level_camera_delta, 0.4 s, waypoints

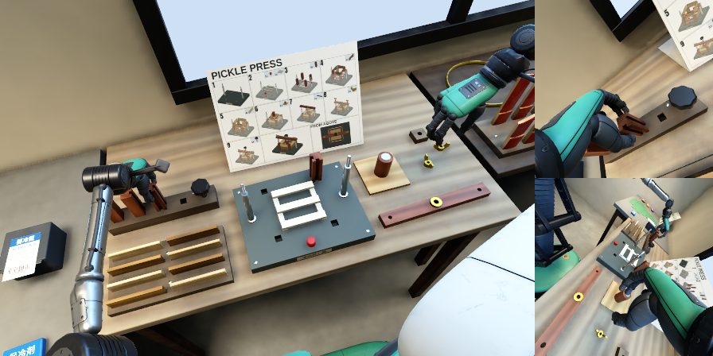R 363 599 527, 0 100 0, -96 0 -28, 43, tips 15 18 125, 24 76 126, 6 76 126, -10 40 66, -22 39 60. L -368 678 474, 0 100 -1, 24 -1 -97, 41, tips 15 -18 125, 24 -74 125, 7 -75 126, -10 -40 66, -21 -39 60. Base. Camera 796, -8 81 58, 100 10 0

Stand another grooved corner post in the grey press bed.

R500500500t500500500l500500500 L500500500500500500482t500491500i500509500m500511500r500500499l501500499 B500500500
